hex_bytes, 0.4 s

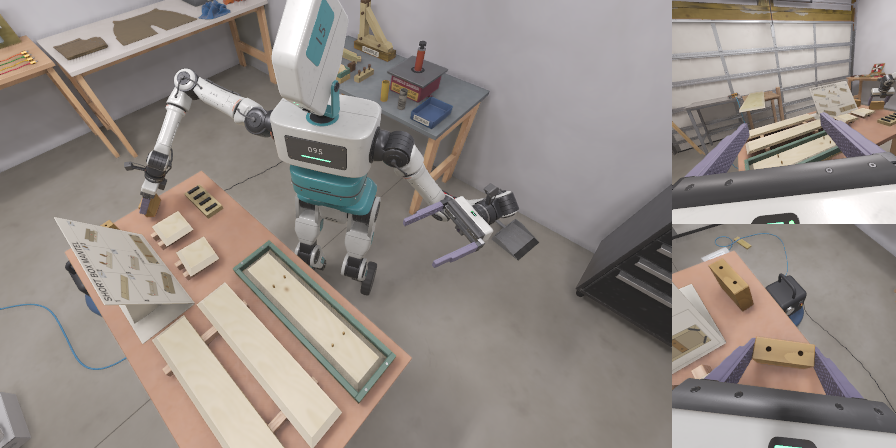R -801 950 825, -57 82 -3, -5 0 100, 95. L 208 675 436, -91 7 -40, -40 -1 91, 128. Base. Camera 1015, -2 81 59, 100 2 0

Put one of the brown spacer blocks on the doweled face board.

7F15985499B380358F568800800800800800800000800800800
